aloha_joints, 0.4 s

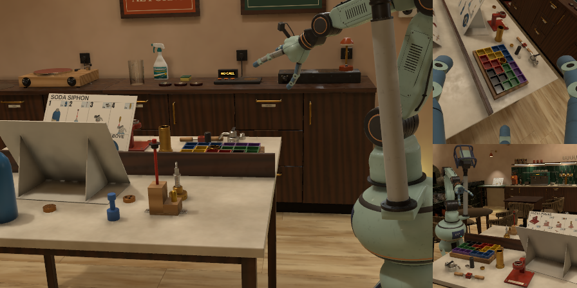R joints 16 -32 134 2 15 104, 385 -110 1254, 79 -24 -56, -41 -89 -20, 142, tips 0 -82 146, 71 41 147, -71 41 147. Torso joints 274. Base. Camera -338 1530 1493, 49 -83 -27, -87 -50 -4
[0.282, -0.559, 2.337, 0.036, 0.255, 1.819, 1.00, 0.000, -0.082, 0.146, 0.071, 0.041, 0.147, -0.071, 0.041, 0.147, 0.274, 0.000, 0.000, 0.000]

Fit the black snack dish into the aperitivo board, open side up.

done
